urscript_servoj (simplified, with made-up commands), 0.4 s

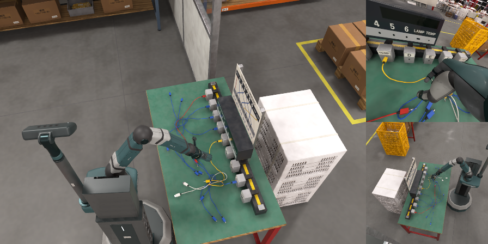R joints 76 29 113 5 43, 225 -535 129, 41 3 -91, -33 -93 -18, 17, tips 15 25 125, 15 69 125, 6 44 74. Torso joints 628. Base. Camera -798 -381 1874, 60 -1 -80, -5 -100 -2
servoj([1.3318, 0.5025, 1.9798, 0.0790, 0.7419])
rq_move(211)
set_thumb([0.015, 0.025, 0.125])
set_index([0.015, 0.069, 0.125])
set_middle([0.006, 0.044, 0.074])
set_torso([0.628])
set_base([0.000, 0.000, 0.0000])

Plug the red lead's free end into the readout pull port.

servoj([1.1752, 0.5283, 2.0361, -0.0399, 0.2962])
set_thumb([0.015, 0.024, 0.125])
set_index([0.015, 0.068, 0.125])
